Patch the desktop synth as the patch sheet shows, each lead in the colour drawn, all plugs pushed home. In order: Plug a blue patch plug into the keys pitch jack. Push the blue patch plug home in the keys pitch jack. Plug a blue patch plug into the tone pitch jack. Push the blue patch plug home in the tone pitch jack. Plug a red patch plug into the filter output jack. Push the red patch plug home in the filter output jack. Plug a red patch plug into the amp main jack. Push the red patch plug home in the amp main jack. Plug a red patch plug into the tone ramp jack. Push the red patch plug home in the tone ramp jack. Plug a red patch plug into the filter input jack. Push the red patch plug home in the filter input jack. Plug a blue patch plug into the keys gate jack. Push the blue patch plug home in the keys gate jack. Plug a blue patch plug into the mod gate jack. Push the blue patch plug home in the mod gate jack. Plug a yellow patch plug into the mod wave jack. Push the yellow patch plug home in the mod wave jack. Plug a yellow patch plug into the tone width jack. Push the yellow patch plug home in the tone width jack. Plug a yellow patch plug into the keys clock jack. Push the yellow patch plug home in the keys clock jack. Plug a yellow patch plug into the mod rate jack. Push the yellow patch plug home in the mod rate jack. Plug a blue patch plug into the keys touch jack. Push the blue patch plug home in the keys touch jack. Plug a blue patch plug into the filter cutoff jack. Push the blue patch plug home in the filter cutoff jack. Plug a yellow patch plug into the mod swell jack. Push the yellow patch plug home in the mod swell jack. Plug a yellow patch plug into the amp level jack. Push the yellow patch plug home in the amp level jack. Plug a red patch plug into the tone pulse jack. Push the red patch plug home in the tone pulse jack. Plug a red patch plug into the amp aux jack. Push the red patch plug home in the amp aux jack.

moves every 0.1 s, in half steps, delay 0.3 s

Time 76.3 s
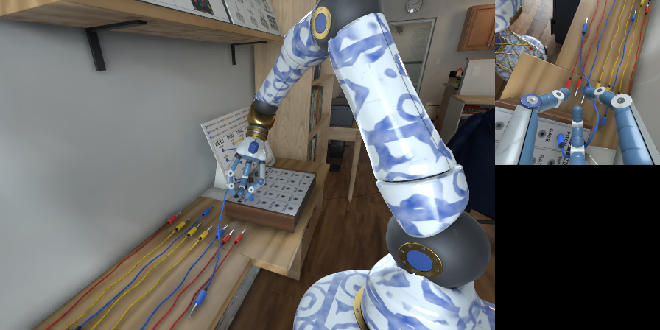C523 R490578387472584453422508562026t500479647i518511646m481511647e535484351

R454512412460550452500
R455516411468552449500
R459524415473554450500
R467542435480550452500
R479556458485544458500
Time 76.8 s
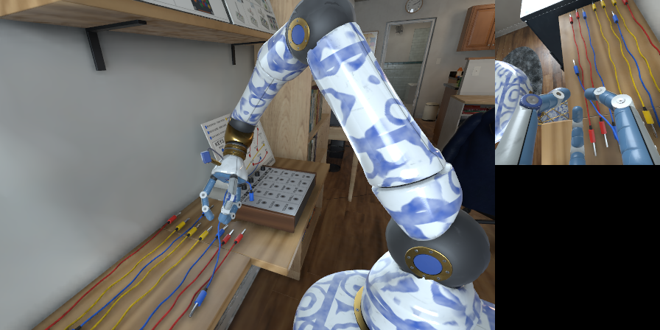C523 R478581363478572434472560575026t500479647i518511646m481511647e525487348

R488564479491532472500
R495560494495520484500
R499542498497510492500
R500524500
R503510500
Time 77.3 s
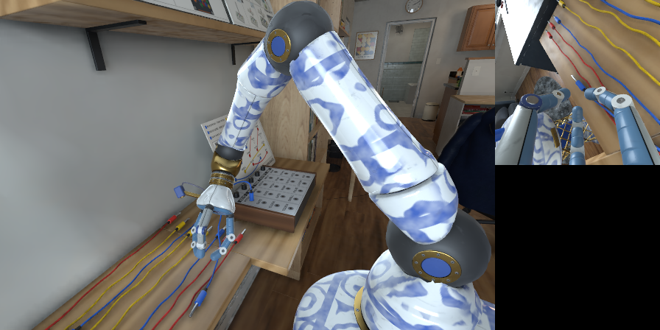C523 R473595353479571433520571568026t500479647i518511646m481511647e517492347

hold
R500500500
hold
hold
hold
R500506484
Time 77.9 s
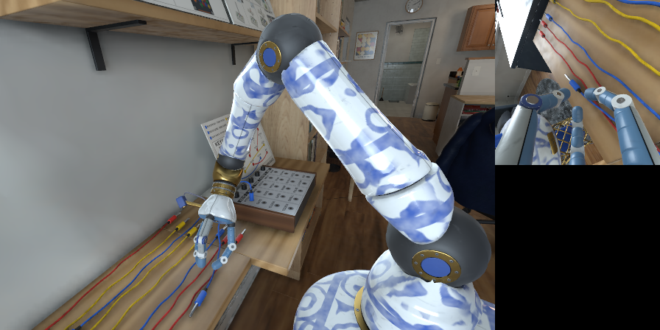C523 R473599353478571433522571567026t500479647i518511646m481511647e516493349

R501512469500502500500
R501516459
R501520456500502500500e492496481
R502522460500502500500
R502522468500502500500
R507522479
